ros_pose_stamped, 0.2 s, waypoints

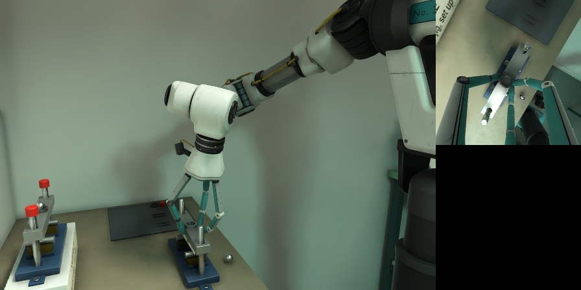R 386 -289 75, 10 -22 -97, -99 0 -10, 22, tips 0 -24 199, 5 13 195, -7 13 196. Base. Camera 582 363 416, -36 -91 -21, -93 36 0
pose: {position: {x: 0.3861, y: -0.2889, z: 0.0749}, orientation: {x: 0.698, y: -0.705, z: 0.114, w: 0.042}}
gripper: {position: 0.0221}
thumb: {thumb_x: 0.0000, thumb_y: -0.0243, thumb_z: 0.1991}
index: {index_x: 0.0046, index_y: 0.0127, index_z: 0.1951}
middle: {middle_x: -0.0073, middle_y: 0.0127, middle_z: 0.1961}
base: {forward: 0.0000, left: 0.0000, turn_left: 0.000}

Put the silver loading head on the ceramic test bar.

pose: {position: {x: 0.3864, y: -0.2887, z: 0.0747}, orientation: {x: 0.698, y: -0.706, z: 0.115, w: 0.041}}
gripper: {position: 0.0073}
thumb: {thumb_x: 0.0000, thumb_y: -0.0143, thumb_z: 0.1966}
index: {index_x: 0.0011, index_y: 0.0067, index_z: 0.1931}
middle: {middle_x: -0.0018, middle_y: 0.0057, middle_z: 0.1937}
base: {forward: -0.0001, left: -0.0001, turn_left: 0.000}
